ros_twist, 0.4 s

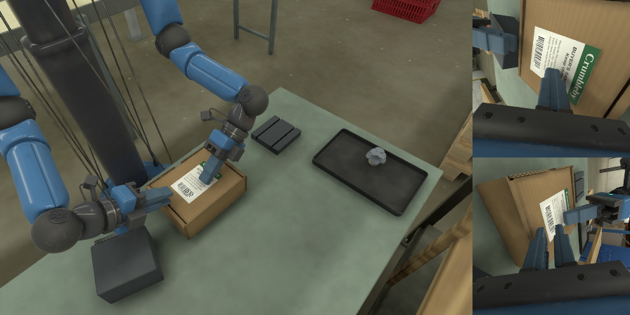R 479 -85 923, 3 87 -50, 1 50 87, 14. L 500 23 905, -2 -75 -66, 2 66 -75, 0. Base. Camera 845 -214 1476, -45 45 -77, 73 69 -2

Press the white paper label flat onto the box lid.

right_twist: {linear: {x: -0.019, y: 0.089, z: 0.028}, angular: {x: -0.22, y: 0.01, z: 0.00}}
right_gripper: {position: 0.014}
left_twist: {linear: {x: 0.000, y: 0.000, z: 0.000}, angular: {x: 0.00, y: 0.00, z: 0.00}}
left_gripper: {position: 0.000}
cmd_vel: {linear: {x: 0.000, y: 0.000}, angular: {z: 0.000}}
